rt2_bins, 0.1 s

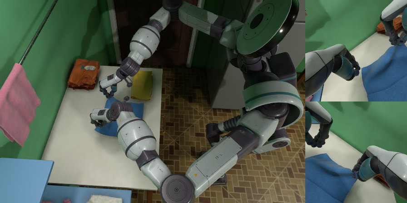R 823 -73 887, 13 5 -99, 98 13 13, 0, tips 20 45 154, 29 59 154, 6 60 155. L 823 120 886, 11 -5 -99, -98 14 -11, 0, tips 20 -51 151, 30 -63 154, 6 -60 153. Base. Camera 518 735 1963, 3 -59 -81, -100 -7 1

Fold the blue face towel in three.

0 128 128 128 128 128 128 255 128 128 128 128 128 128 128 128 128 128 128 128 128 128 128 255 128 128 128 128 128 128 128 128 128 128 128 128
